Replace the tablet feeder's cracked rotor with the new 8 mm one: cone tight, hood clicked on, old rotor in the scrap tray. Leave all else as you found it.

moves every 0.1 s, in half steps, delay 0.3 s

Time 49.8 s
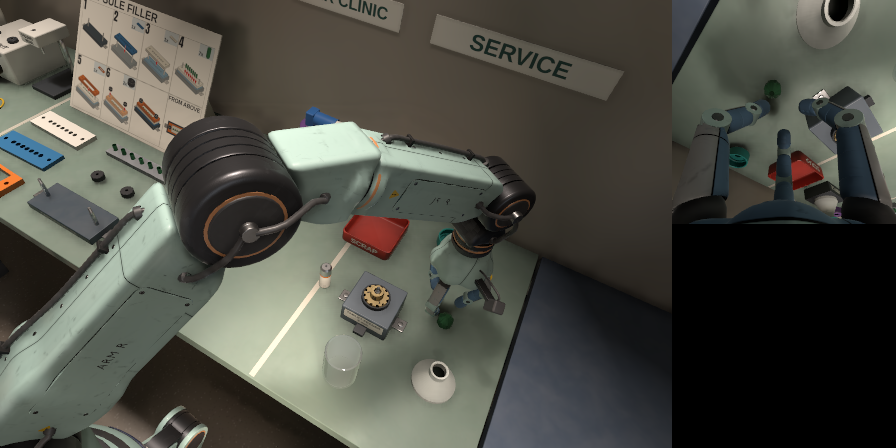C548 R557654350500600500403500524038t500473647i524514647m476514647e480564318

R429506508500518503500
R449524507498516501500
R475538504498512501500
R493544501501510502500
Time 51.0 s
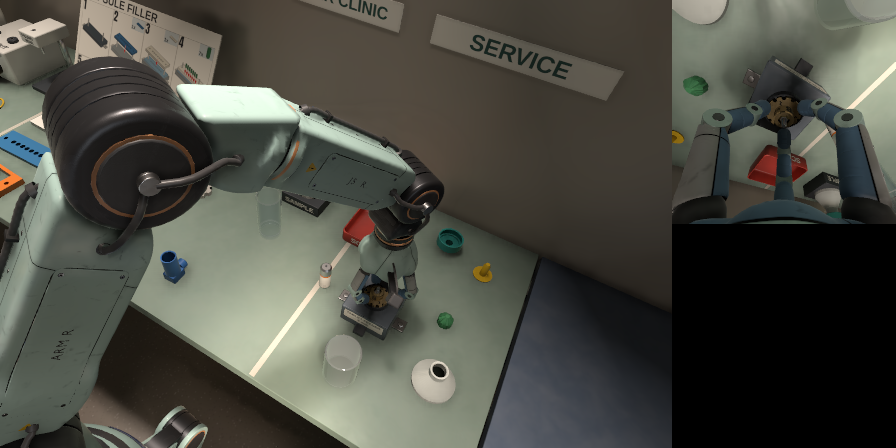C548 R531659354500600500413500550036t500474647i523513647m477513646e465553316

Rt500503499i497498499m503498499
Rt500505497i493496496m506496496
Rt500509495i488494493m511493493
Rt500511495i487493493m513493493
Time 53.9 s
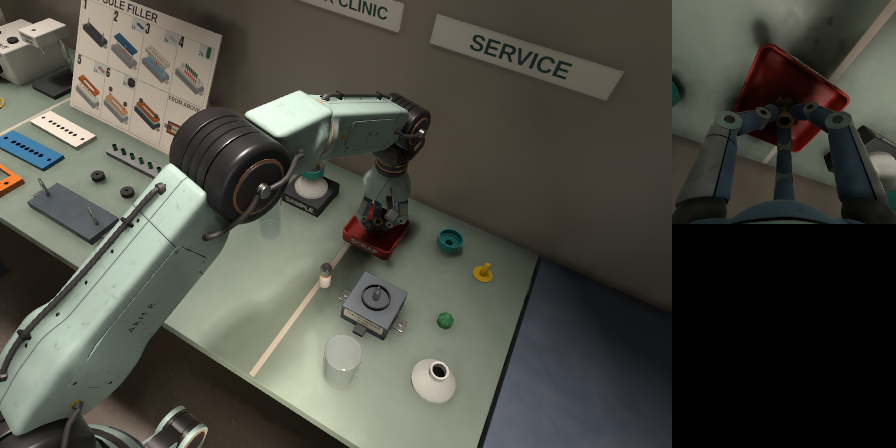C548 R536668402500600500413500550016t500485646i514508646m485508645e477580342

R500502500t500496500i504502500m496503500
Ri503502500m497502500
Rt500497500m499501500
Rt500497500
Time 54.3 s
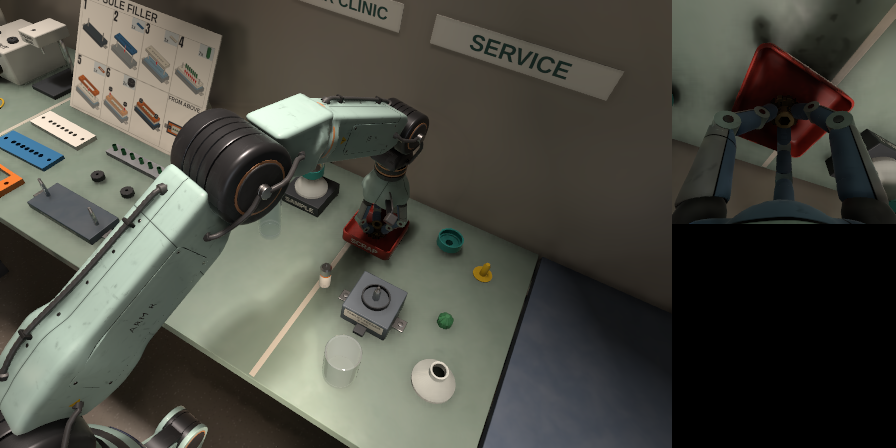C548 R536669402500600500413500550020t500483646i516509646m484509646e477580342

hold
hold
hold
R500484500t500501500
R500462500m500499500
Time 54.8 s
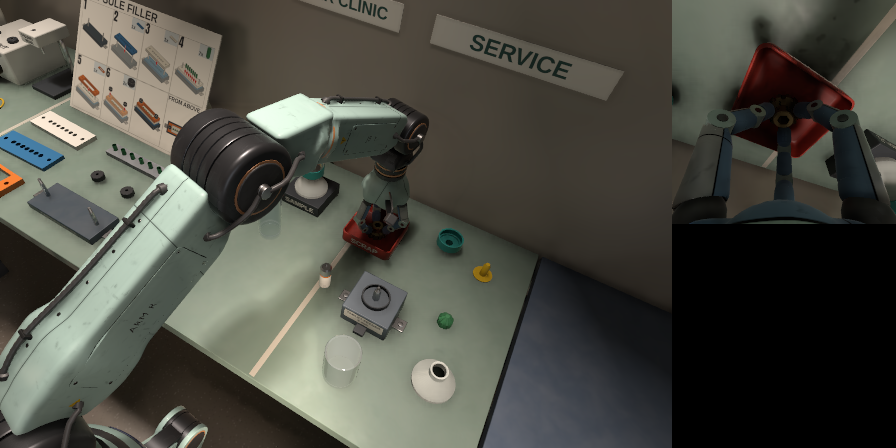C548 R536669402500600500413500550027t500478646i519511646m482511646e477580342

R500432500500496500500t500499500m499500500
R499410498500494500500t500494501i505503501m495503501
R497400500500494500500m494503501
R496392501500492500500
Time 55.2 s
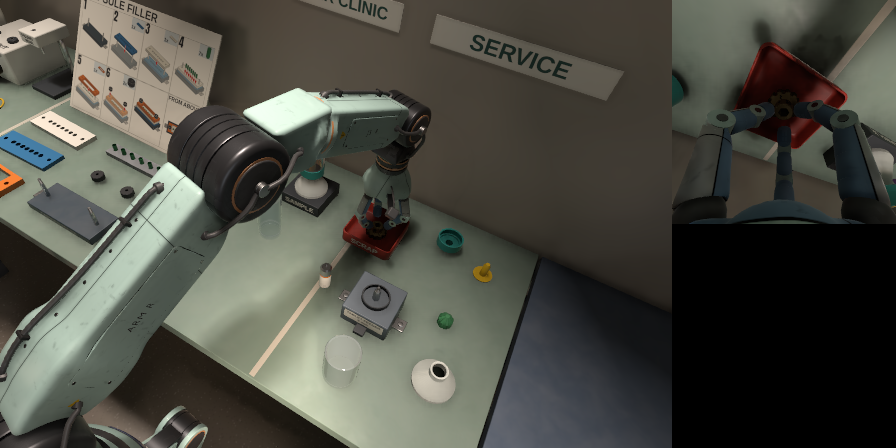C548 R536663402500600500413500549027t500479646i519511646m482511646e477579342

R493392503498492501500t500498500
R491394505498494501500
R489398506500494500500
R485398507500492500500
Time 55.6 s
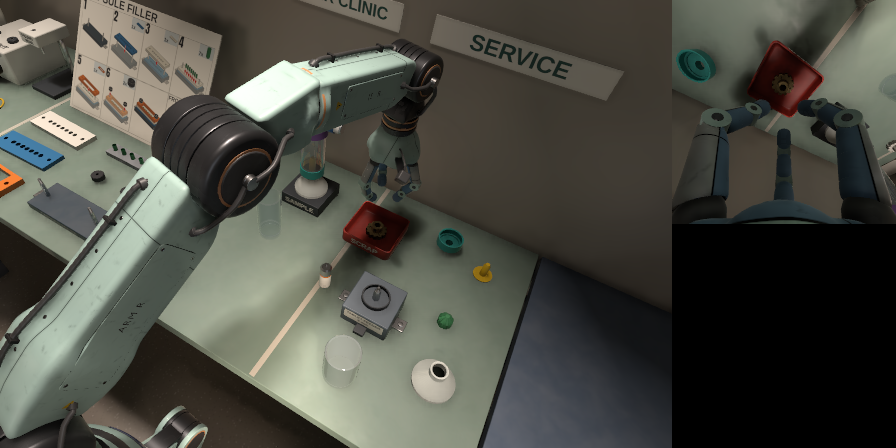C548 R535641402500600500410500545038t500473647i523513647m477513647e475575339

R482414509i501500500
R479434512498494501500
R468458515
R449482523500496500500
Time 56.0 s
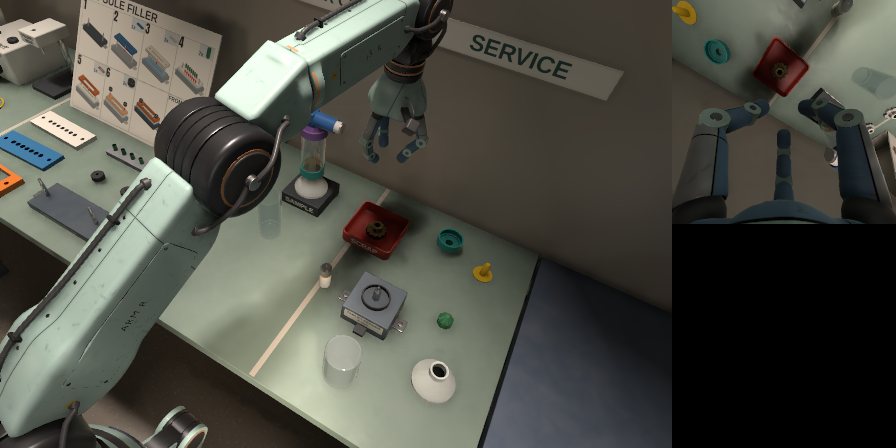C548 R532618404500600500408500540039t500472647i523514647m476514647e475576341

R428494532500494500500
R413498542501492502500
R406502549501494502500
R405500548500494500500
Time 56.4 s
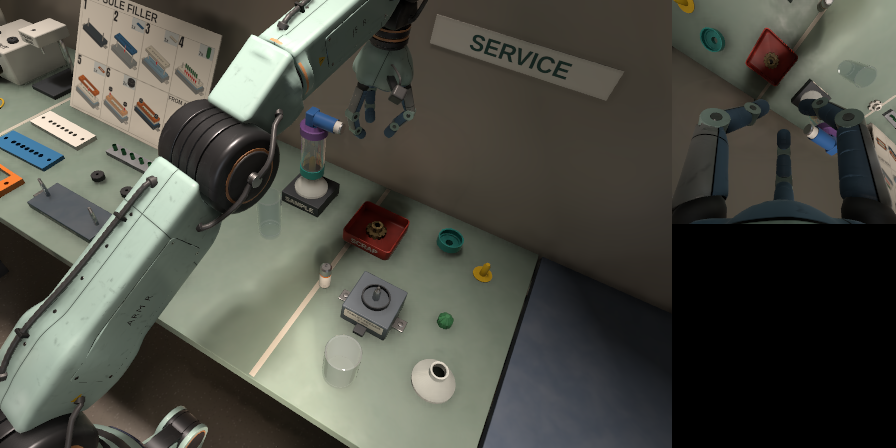C548 R523610408500600500407500537039t500472647i524514647m476514647e473580345

R404498546500492500500
R407500547500492500500
R407500547501494502500
R405500548501494502500
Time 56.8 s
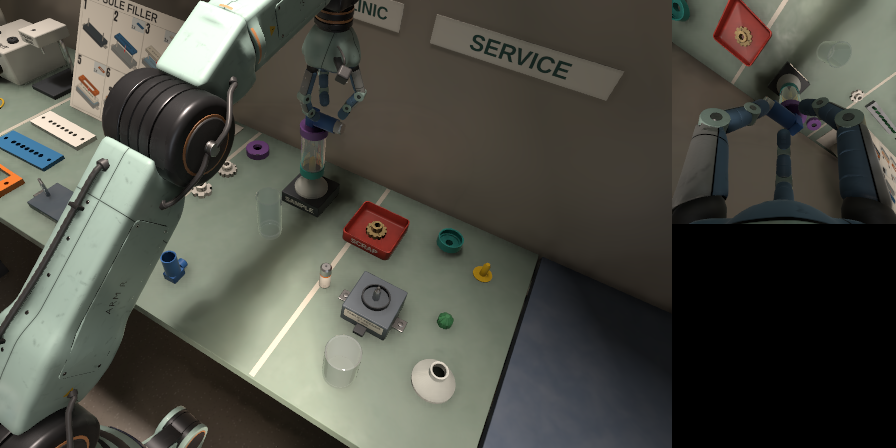C548 R500610420500600500405500531039t500472647i524514647m476514647e459571347

R405500548500492500500
R407500547498492501500
R408500545500494503500
R418502542501494502500
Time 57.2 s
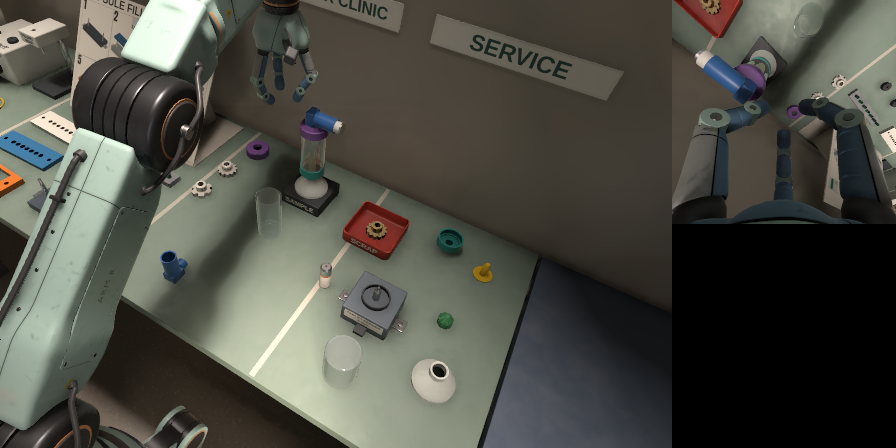C548 R482610430501600500404500527039t500472647i524514647m476514647e453571351

R427502533501494502500e467572555
R457504517e480552536
hold
R500500497
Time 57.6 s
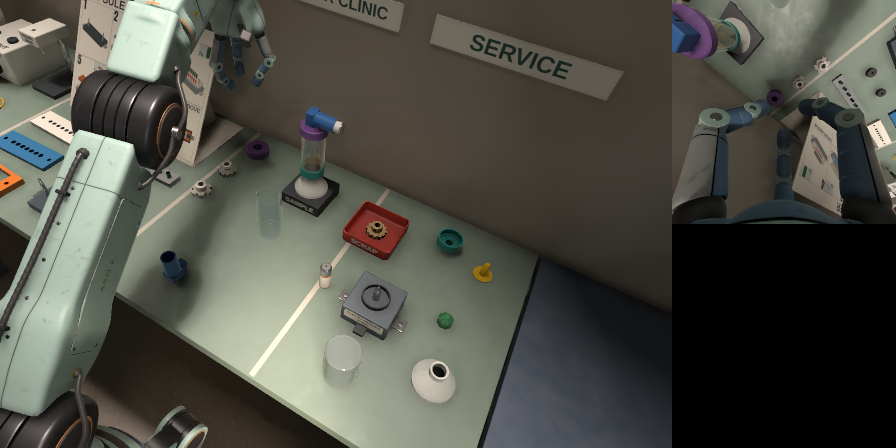C548 R461610440500600500402500521039t500472647i524514647m476514647e443585364

hold
hold
R491512505500498500500e496456475
R482530507500496497500e490432462
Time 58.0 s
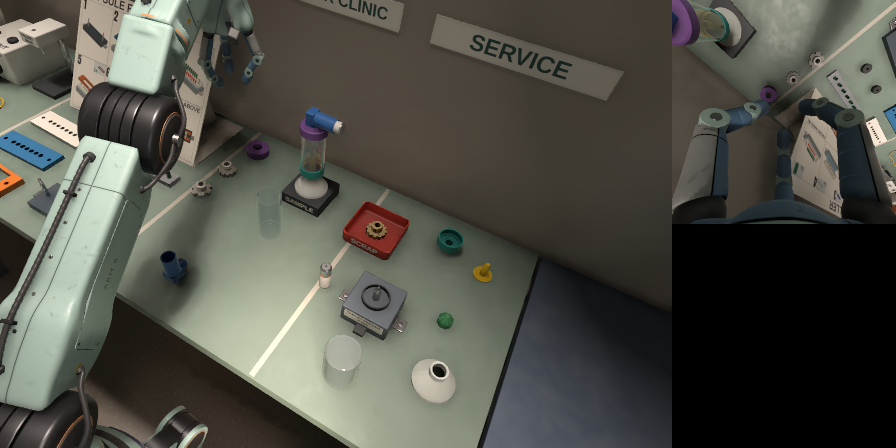C548 R459610441500600500402500521039t500472647i524514647m476514647e442588366

R471552508500496497500e487442464
R467576513500494500500
R470590514501494502500
R476596509501494502500
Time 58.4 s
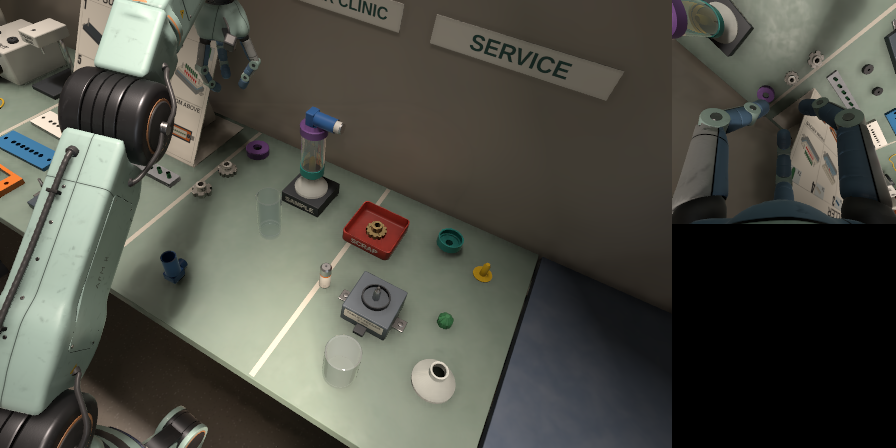C548 R456615442501600500402501519039t500472647i524514647m476514647e441580361

R485598504502492499500
R493598503502492499500
R497600502500494500500
R501590502500494500500
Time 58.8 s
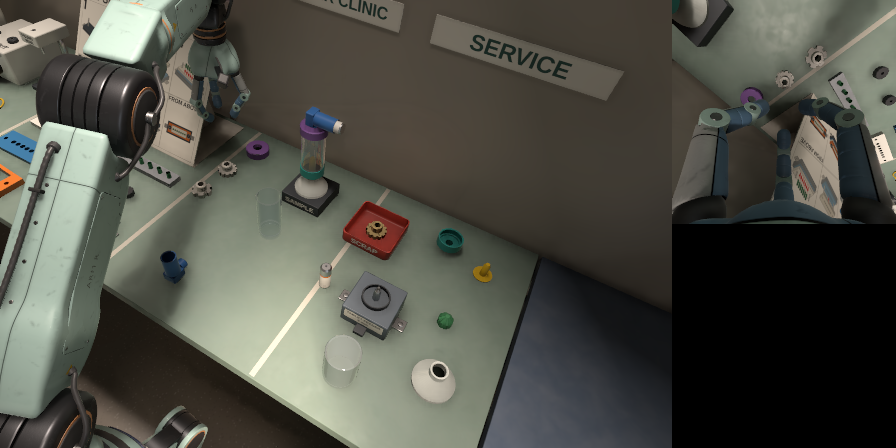C548 R450635444500600500401500514039t500472647i524514647m476514647e439575358

R501568502
R500542500
R500520500
R500506500
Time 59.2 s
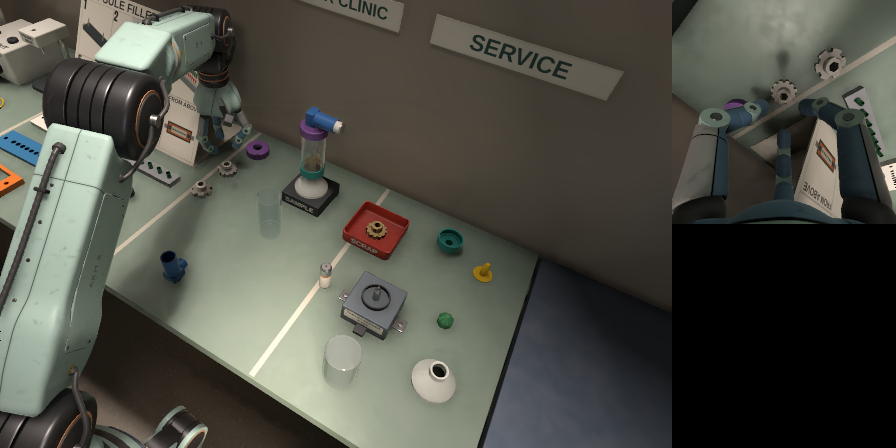C548 R450656444500600499400500509039t500472647i524514647m476514647e439577359

hold
R500500500
hold
hold
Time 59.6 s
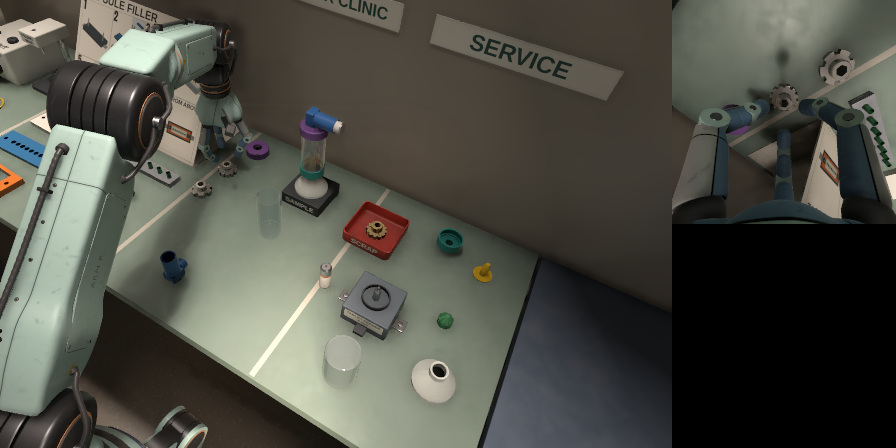C548 R450660444500600500400501509039t500472647i524514647m476514647e440578360

R502512499t500502499i497498499m503499499
R500524497t500506498i492496497m508496497
R500532500500502500500t500502500i497499499m503499499
R500536500t500505499i494497498m506496498
R500530500t500499501i500500501m500500501
R500522500i502501502m497501502
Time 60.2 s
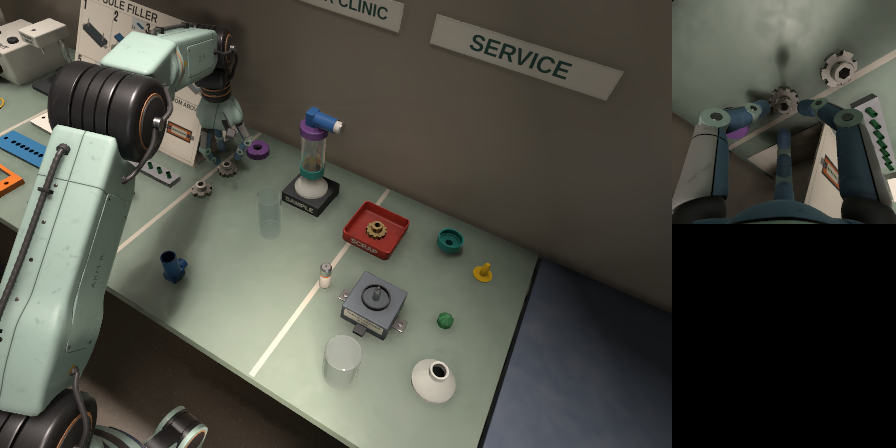C548 R450663444500600500400500509034t500474646i522512646m479512646e440578360

Rm496502502
hold
R500500500t500505500i495497500m505497500
Rt500511500i491495500m510495500
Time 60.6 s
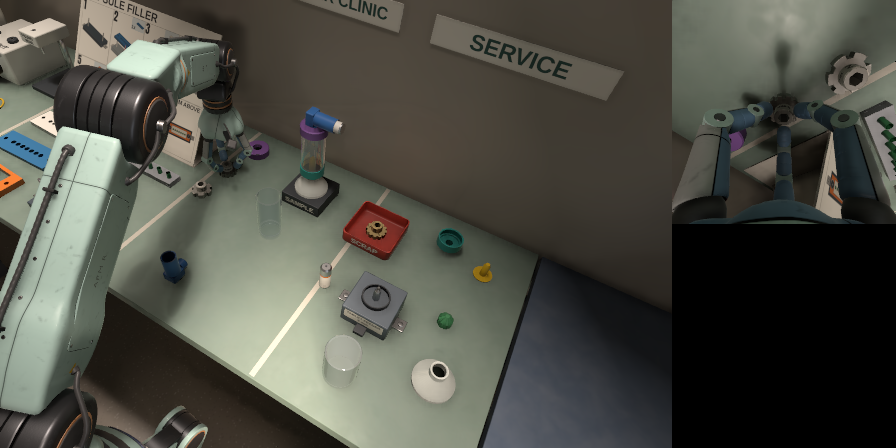C548 R450670444500600500400501510030t500476646i520511646m480511646e440580362

Rt500501500i497498499m503499499
Rt500505498i492495496m507496496
Rt500508496i488493494m511493494
Rt500511495i486492493m514492493
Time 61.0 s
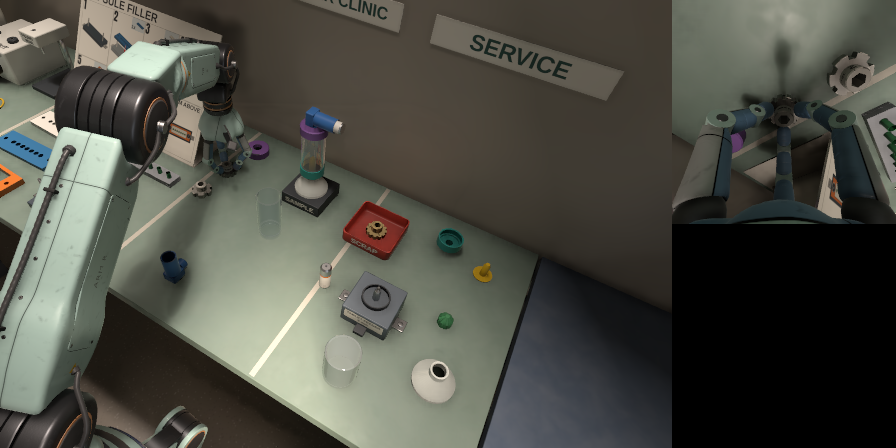C548 R450670444500600500400501510023t500480646i517510647m483510647e440580362

Rt500510496m512493494
hold
hold
R500482500
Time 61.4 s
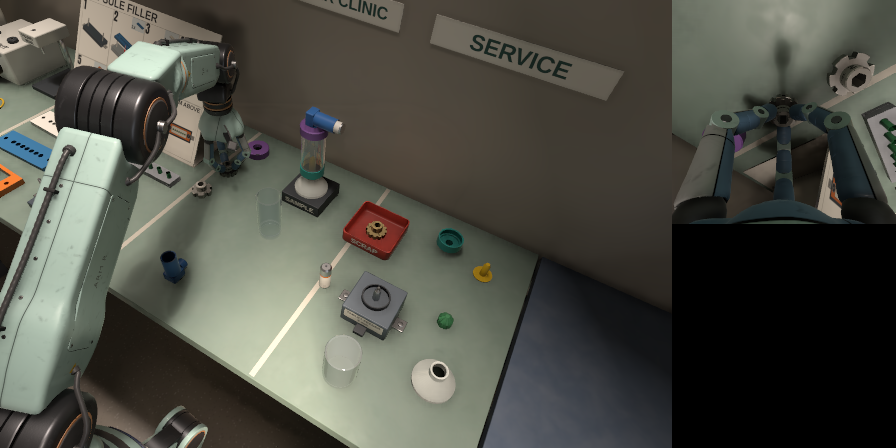C548 R450670444500600500400501510017t500482646i513507646m486508645e440580362

R500462497500502500500
R503436488501504502500
R508416475500506500500
R518412455500508500500
R525422439500510500500
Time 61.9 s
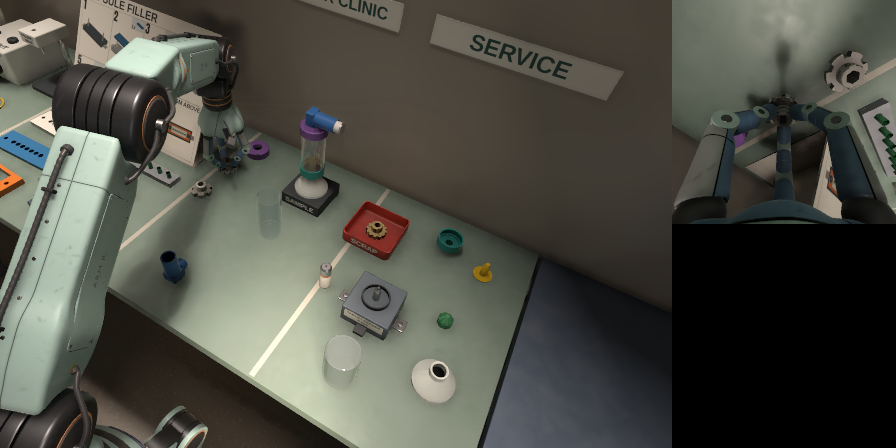C548 R450666444501600500401501511016t500482646i513507646m486508645e440579361

R534436427498510501500
R542448421498510501500
R551460416498508501500
R555474415499508498500
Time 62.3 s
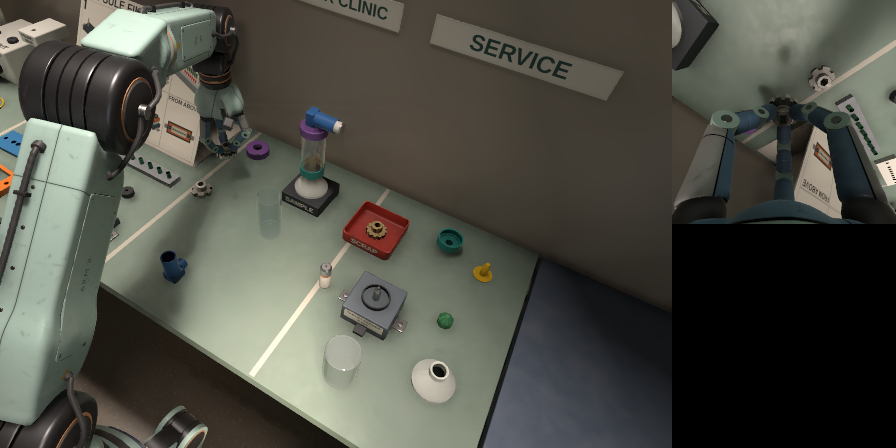C548 R453648435500600501401500516016t500482646i513507646m486508645e441566350

R561486416499510498500
R563494416497510500500
R567498418497508500500
R570498424500508500500
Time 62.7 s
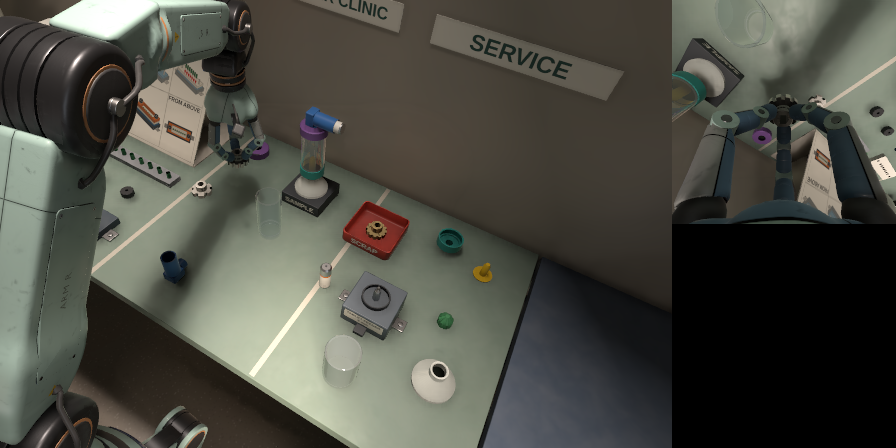C548 R464639416500600501403500523016t500483646i513507646m486508645e443554334

R574500426500510500500
R575500427499510498500
R578500428497508500500
R579500429497508500500
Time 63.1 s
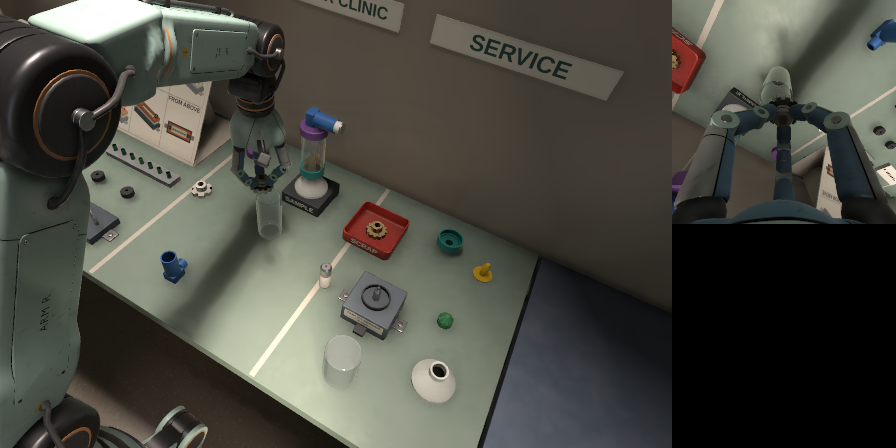C548 R478638398500600501405500530016t500483646i513507646m486508645e445548321

R583500431499510498500
R583500434499510498500
R584500435499508498500
R584500438499508498500
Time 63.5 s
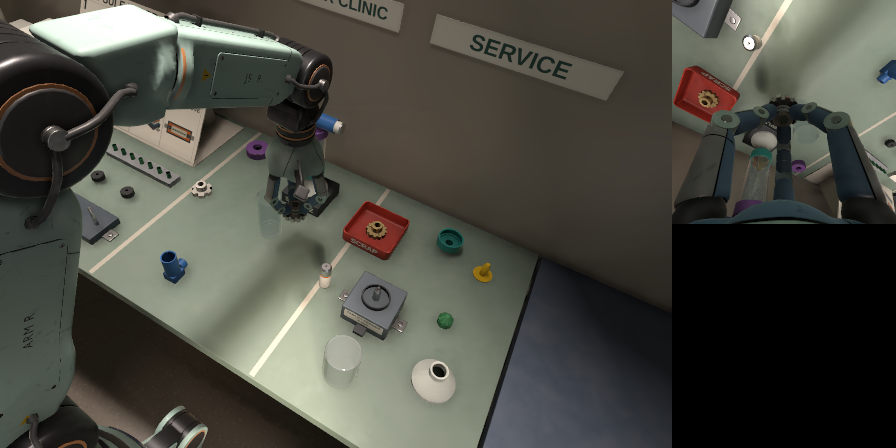C548 R495638382499600500407499536016t500483646i513507646m486508645e447546315

R585502440499510498500
R585508440499510498500
R577528449499508498500
R563544460499508498500
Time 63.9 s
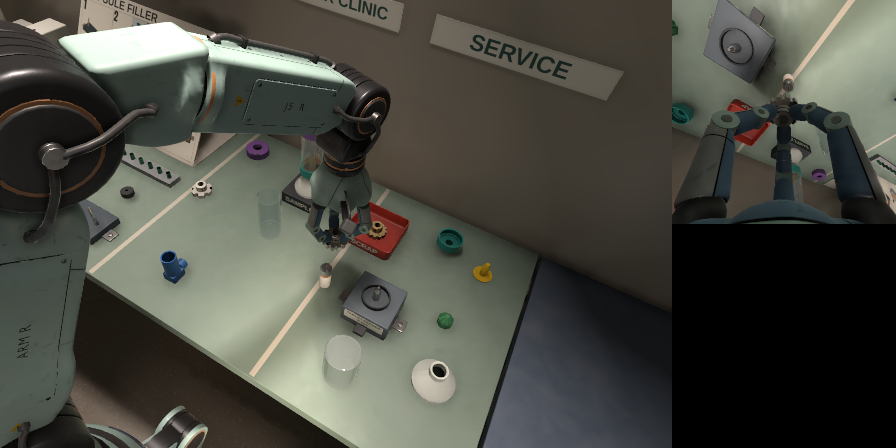C548 R513638367500600500410499543016t500483646i513507646m486508645e451546313

R538546474
R515538490
R502522499500502500500
R500508500
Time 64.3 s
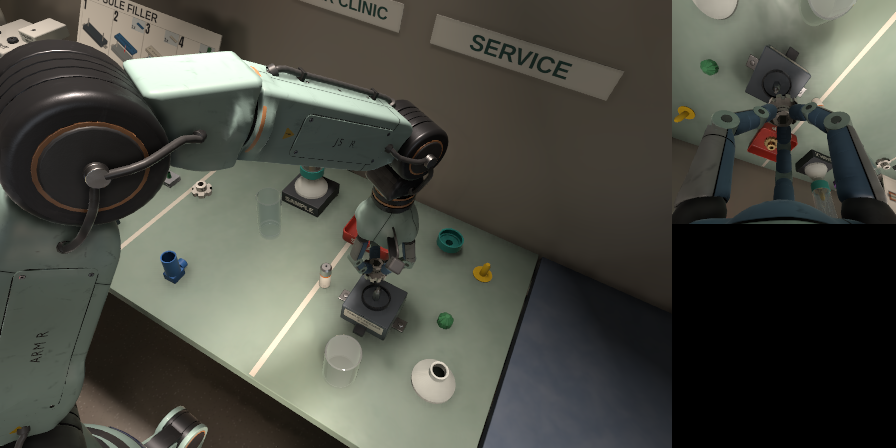C548 R529643355500600500413500549016t500483646i513507646m486508645e459550314

hold
R500500500500500497500
Rm512494494
R500500500500500500500
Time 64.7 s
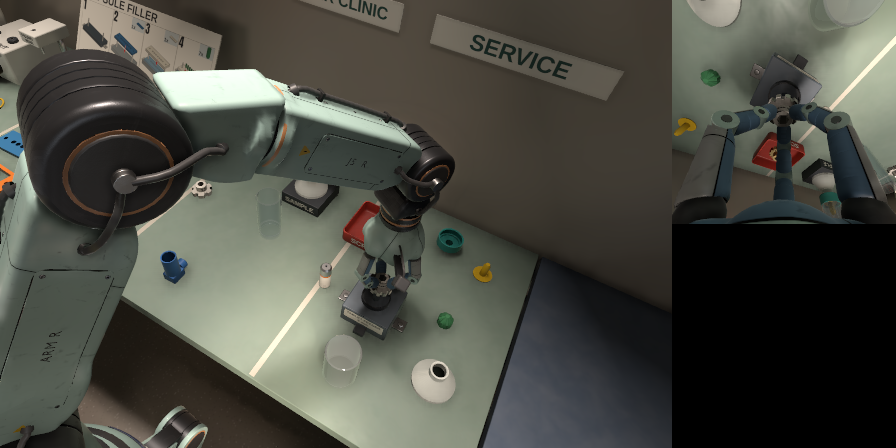C548 R531649354499600500413499550016t500483646i513507646m486508645e462551315

R500500500
hold
hold
R497510500
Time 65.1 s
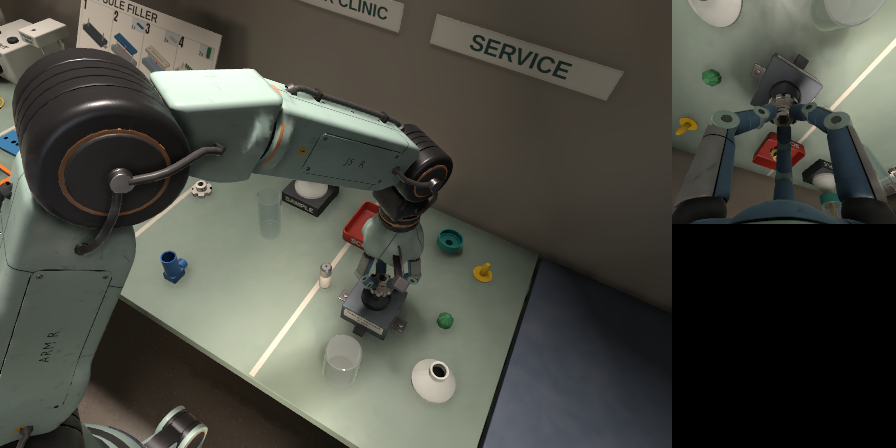C548 R531649354500600500413500550016t500483646i513507646m486508645e462551314

R496520498
R497526500
R500528500
R500528500
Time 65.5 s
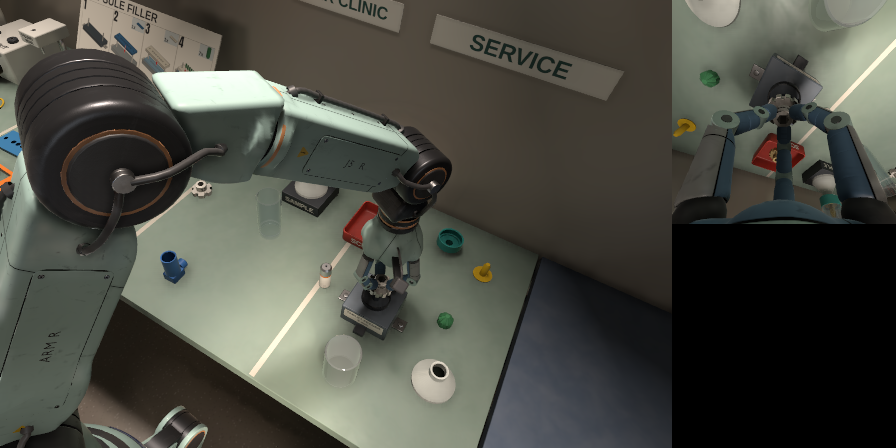C548 R531651354500600500413500550016t500483646i513507646m486508645e462551315

R500528500
R500524500
R500518500
hold
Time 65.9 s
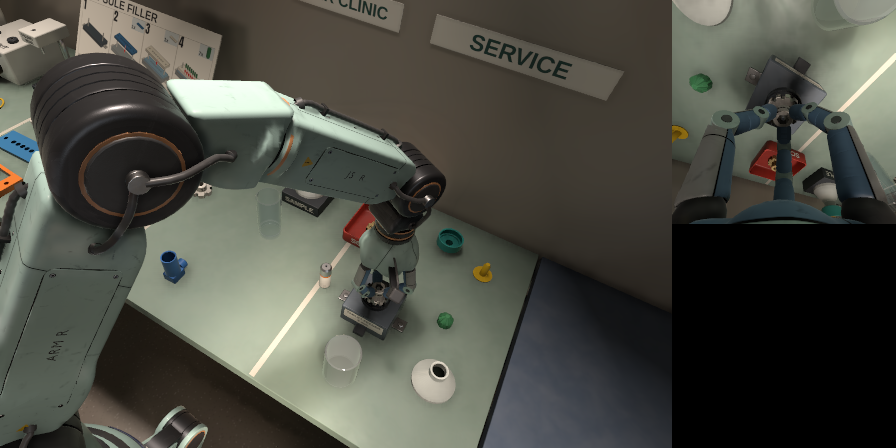C548 R531656354500600500413500550016t500483646i513507646m486508645e463552316

R500504500
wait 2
Rt500505498i494496497m506497497
Rt500501500i499500500m501500500
R500502500t500498500i502501500m498501500
Rt500496500i504502500m497502500
Rt500495500m496502500
hold
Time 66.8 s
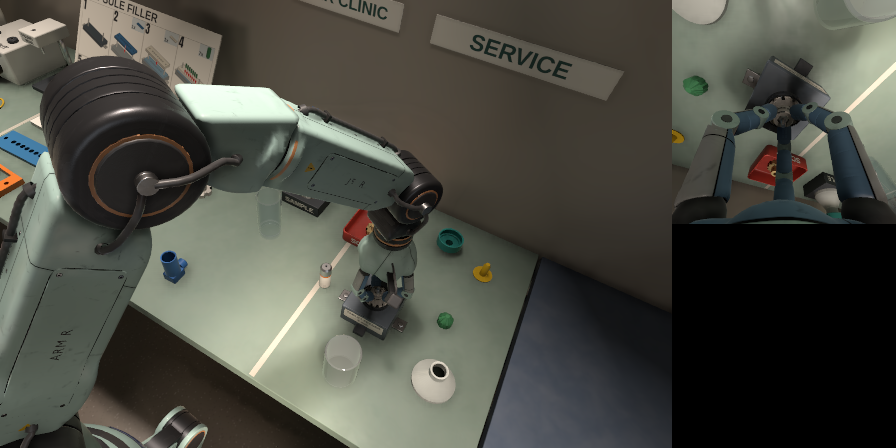C548 R531659354500600500413500550018t500482646i514508646m485509646e464553316

R500500500t500498500i503502500
hold
hold
hold
R500482500500496500500t500494500i506504500m494503500
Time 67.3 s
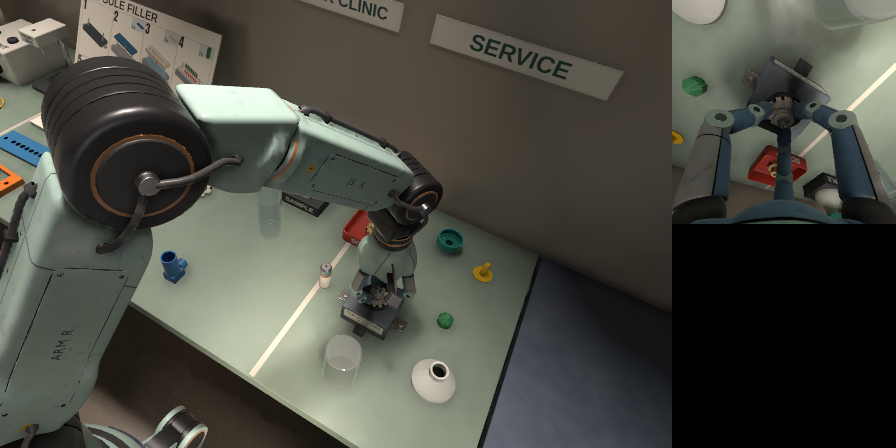C548 R531659354500600500413500550027t500477646i518510646m481511646e465553316

R500464500500492500500t500493501i507504501m493504501
R507452499500488500500t500493501m493504501
R520452497500484500500i504502501
R552466494500478500500
R581486492500476500500
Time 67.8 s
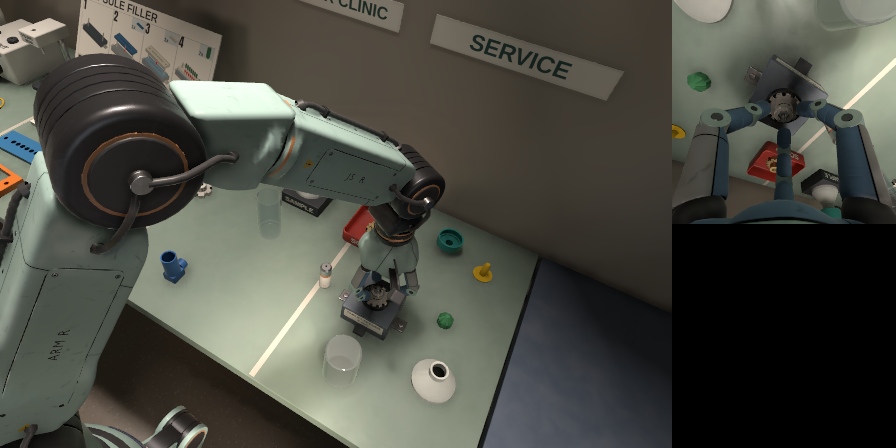C548 R531655354500600500412500547037t500473646i523513646m477513646e463552316

R598506488498474501500
R604522489500470500500
R592540490502470499500
R579550490500474497500
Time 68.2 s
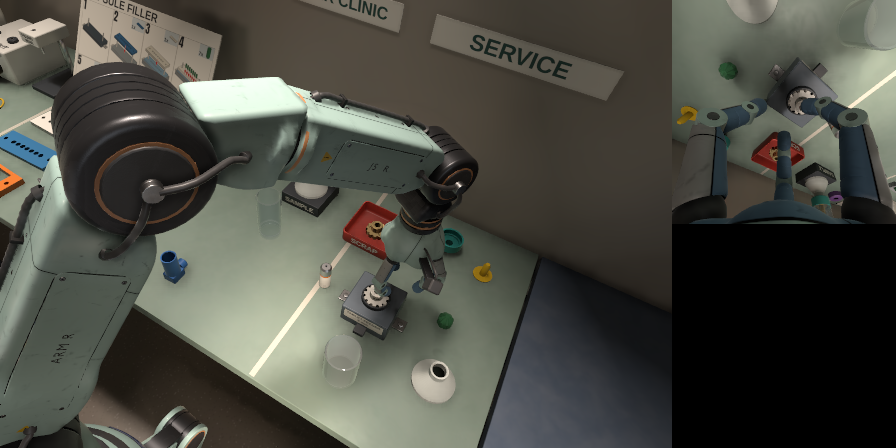C548 R541648352500600500406500534045t500469647i526515647m474515647e468555316

R552548494499482498500
R524540498499490498500
R508522501
hold
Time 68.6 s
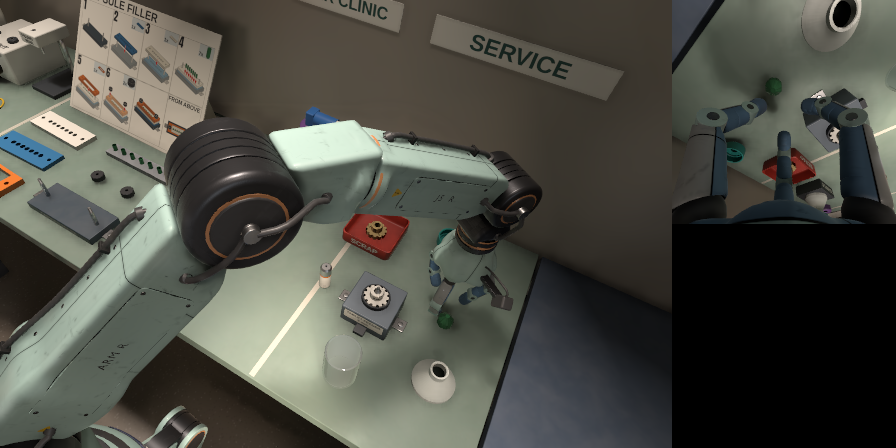C548 R562655350499600500401499513045t500469647i527515647m474515647e484568318

R500502500502500499500
hold
hold
hold
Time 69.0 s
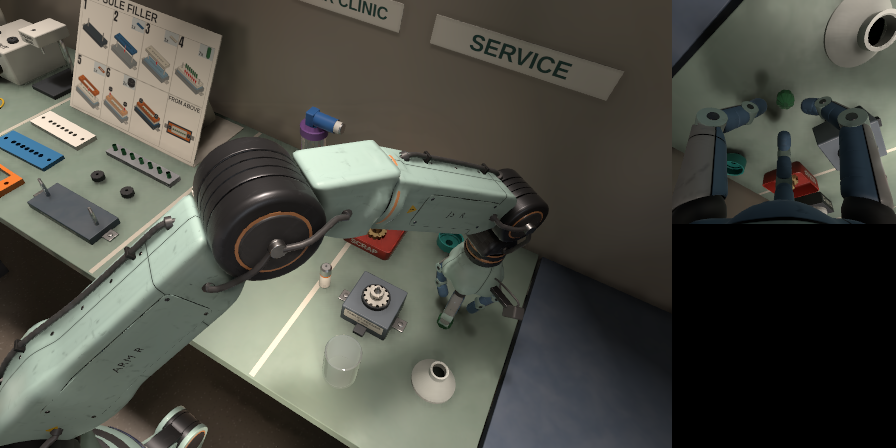C548 R565661349500600500400500508045t500469647i527515647m474515647e488572319

R499512498t500503499i497498499m503498499
R498528497t500507498i492495497m508495497
R499540498t500503499i497498499m503498499
R500544500t500506498i492496497m507496497
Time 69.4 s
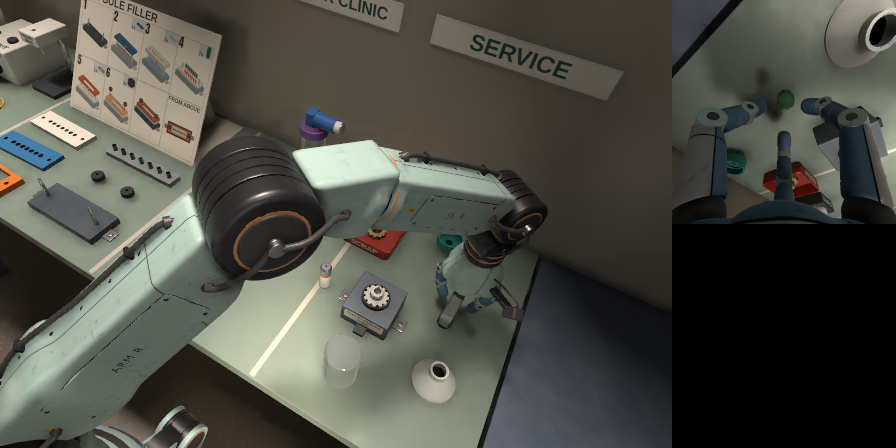C548 R565661349500600500400500508045t500469647i527515647m474515647e488572319

R500536500t500500501i499500500m500500501
R500524500t500505499i494496498m506496498
R500512500t500497502i505503503m496503503
hold
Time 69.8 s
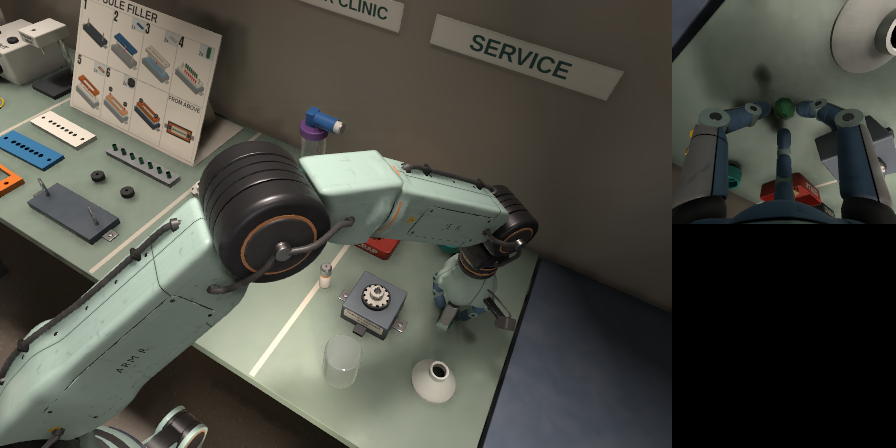C548 R565669349500600500400500508033t500474645i521512645m479512645e489574319

Rm495503502
Rt500505500i496498500m504497500
Rt500503499i498499499m502498499
Rt500506498i492495497m508495497
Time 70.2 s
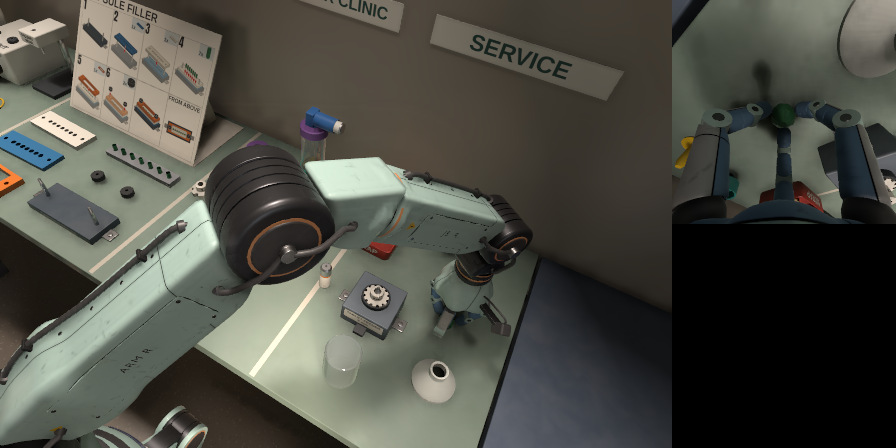C548 R565672349500600500400500508036t500474647i523513647m478513647e490575320

Rt500505500i496498500m504498500
Rt500503501
Rt500499500i500500501m500501500
Rt500503497i494496496m506496496
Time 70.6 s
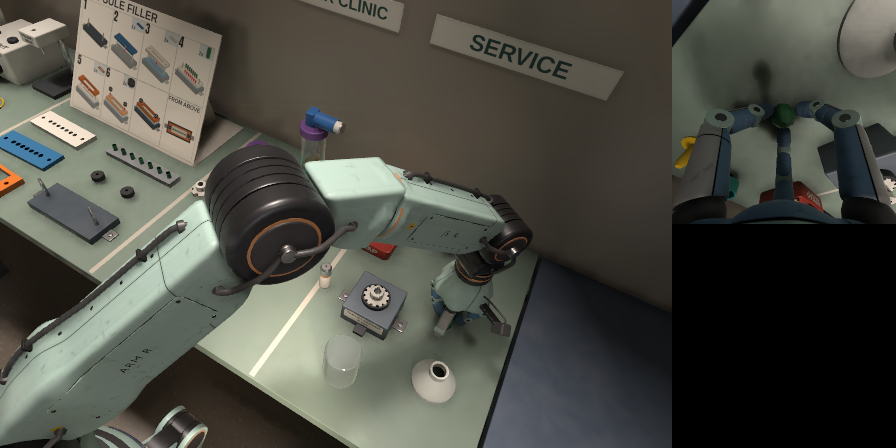C548 R565672349500600500400500508029t500478646i520511646m481511646e490575320

Rt500509495i487492493m512493493
Rt500511495i486492492m513492493
Ri488493494
hold
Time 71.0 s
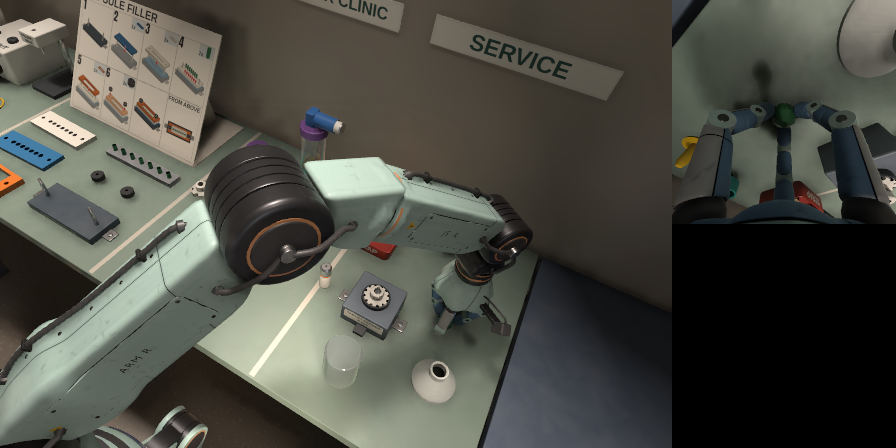C548 R565672349500600500400500508024t500479646i518510646m483510645e490575320

hold
R500482500500498500500
R496460501500496500500
R483434501500490500500
R467418503500482500500
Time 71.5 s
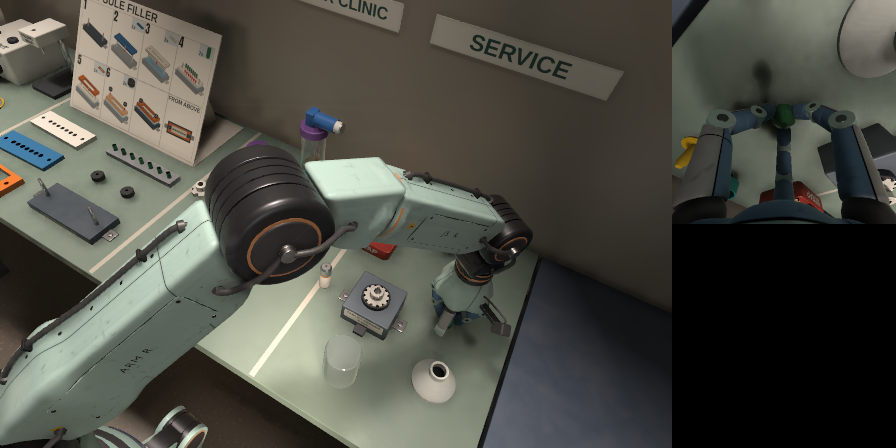C548 R565672349500600500400500508022t500480645i516509645m484509645e490575320

R447418507500476500500
R426430510498476501500
R409446511498476501500
R405466512500476500500
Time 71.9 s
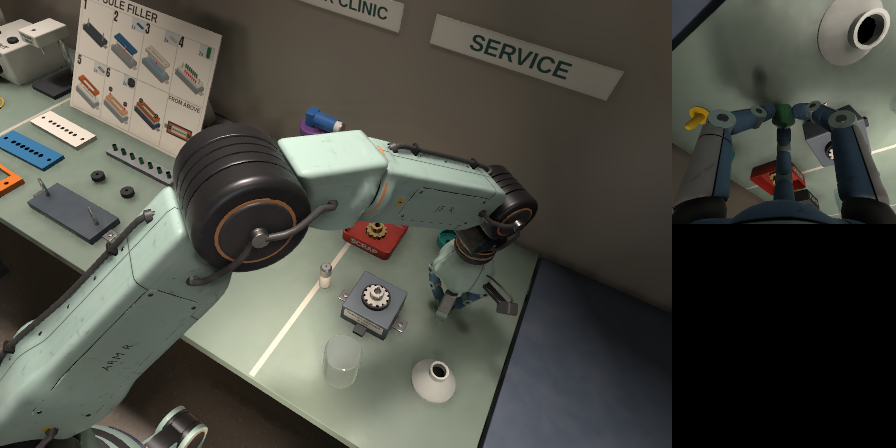C548 R560657350501600500400501498022t500480645i516509645m484509645e484568318

R409486511500478500500
R425504509500482503500
R452520508500488503500
R480528503500494503500
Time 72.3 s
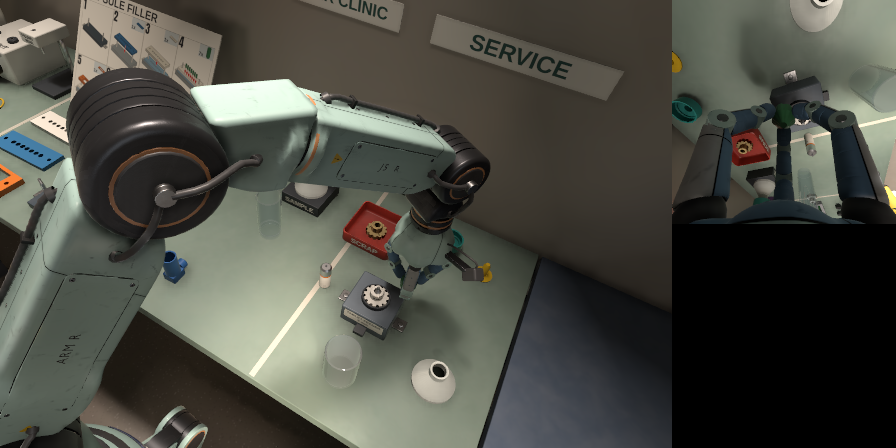C548 R540647353501600500402501479022t500480645i516509645m484509645e468555316

R496520501
R500508500500498500500
hold
hold
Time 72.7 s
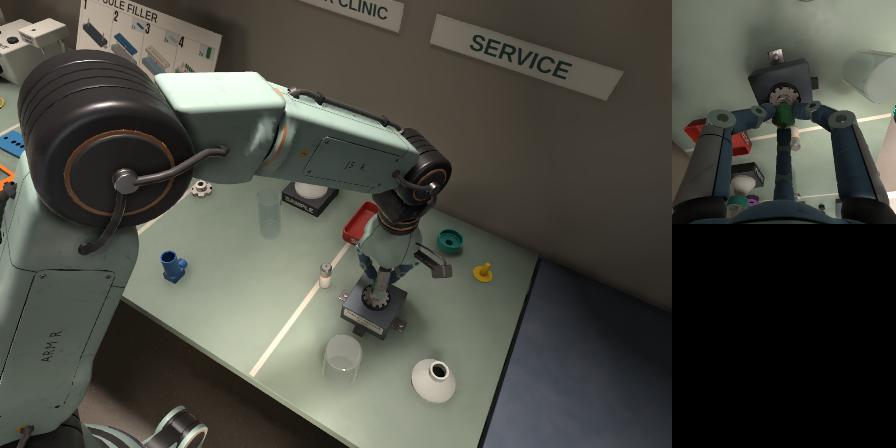C548 R531651354500600500404500472022t500480645i516509645m484509645e462551315

hold
R500506500
R499510498500502500500
R499512498
R500512500
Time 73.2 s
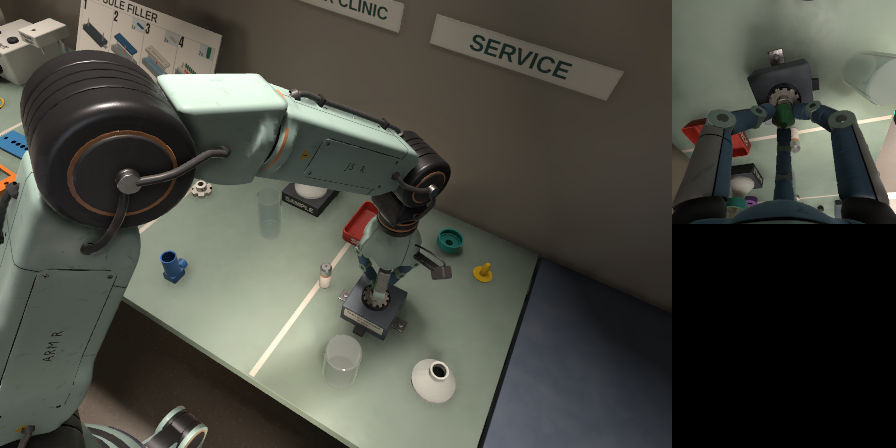C548 R531651354500600500404500471022t500480645i516509645m484509645e462551315

R500514500
R500512500
R502508499
hold
